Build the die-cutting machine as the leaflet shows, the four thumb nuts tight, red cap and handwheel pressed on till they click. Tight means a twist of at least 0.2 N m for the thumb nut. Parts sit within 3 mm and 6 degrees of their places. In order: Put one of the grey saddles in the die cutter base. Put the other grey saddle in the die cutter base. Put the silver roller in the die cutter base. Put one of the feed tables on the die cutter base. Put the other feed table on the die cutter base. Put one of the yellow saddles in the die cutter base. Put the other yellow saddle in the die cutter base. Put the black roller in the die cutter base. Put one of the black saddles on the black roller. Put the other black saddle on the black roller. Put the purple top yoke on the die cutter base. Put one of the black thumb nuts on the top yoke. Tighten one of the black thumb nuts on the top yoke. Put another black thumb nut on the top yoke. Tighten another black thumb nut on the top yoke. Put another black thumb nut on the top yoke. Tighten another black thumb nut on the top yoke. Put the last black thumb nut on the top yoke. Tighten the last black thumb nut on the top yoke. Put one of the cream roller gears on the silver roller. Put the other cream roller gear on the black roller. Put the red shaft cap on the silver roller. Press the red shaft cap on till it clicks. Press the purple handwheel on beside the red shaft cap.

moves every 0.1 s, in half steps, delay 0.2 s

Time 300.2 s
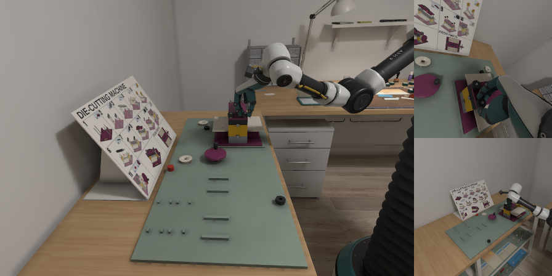C526 R530578459500600499435501576015t509532623i525561625m506564625r490542557l478542551e619562452

Rt517536482i495481492r500501499
R504494501
hold
Rt518537482m499482492
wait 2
R504494501500516500500
R504494501500528500500t519537481
R503494500501522498500
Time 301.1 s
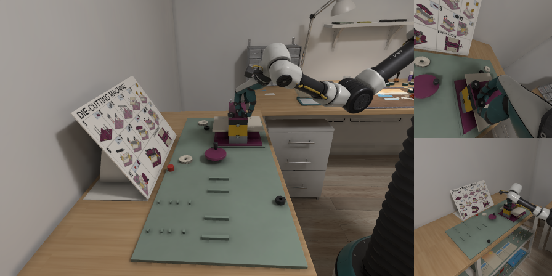C526 R530577460500600500435500576015t511532624i524561625m506563625r490543556l478542551e619562451

hold
R503494500500504500500
hold
hold
hold
R504494498500504500500
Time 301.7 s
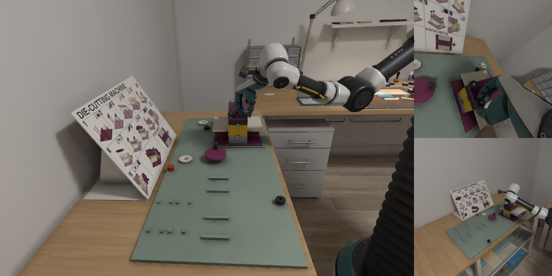C526 R530577460500600500445500583015t510532624i524561625m506563625r490543556l478542551e618560450

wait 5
R506494499
hold
Ri496479491m499482491
hold
Rt514529489i498484494m499486494
Rt506510497i500494498m500495498
Rt500499500i501501500m500501500
R504494498t500497500i500503500m500503500
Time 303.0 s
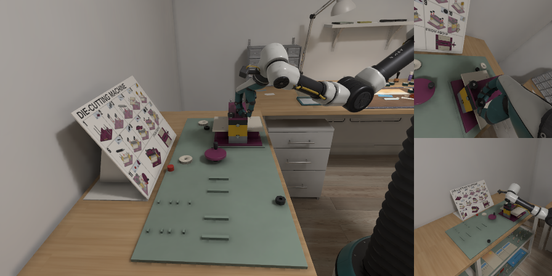C526 R530577460500600500445500583016t510531624i524562625m506563625r490543556l478542551e618560450

Rt501495500i500504500m500505500
Rt503492500i499507499m500507499r500498504l501498503
Rt504495501i499506500m500504500r500499503l501497504
Ri500502500m500501500r500498506l500499503
Rt502500500r500499504l500499502
